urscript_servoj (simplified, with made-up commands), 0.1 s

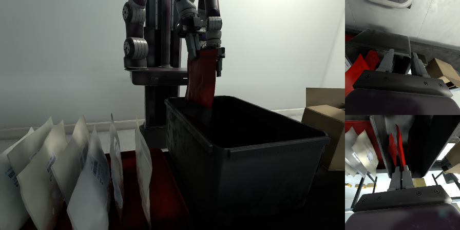R joints -28 -2 22 101 -11 36 24, 440 -13 393, 39 8 -92, -20 98 0, 8. L joints -11 -10 10 146 -6 23 17, 286 152 310, 19 0 -98, -1 100 0, 47. Torso joints 355. Camera 1060 -272 394, -91 27 -32, 27 96 3
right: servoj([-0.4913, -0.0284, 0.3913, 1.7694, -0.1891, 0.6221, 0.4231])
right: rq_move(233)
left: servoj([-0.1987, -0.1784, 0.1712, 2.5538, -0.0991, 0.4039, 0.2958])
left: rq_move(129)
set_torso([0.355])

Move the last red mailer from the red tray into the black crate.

right: servoj([-0.4904, 0.0140, 0.4739, 1.8058, -0.2333, 0.4740, 0.4780])
right: rq_move(240)
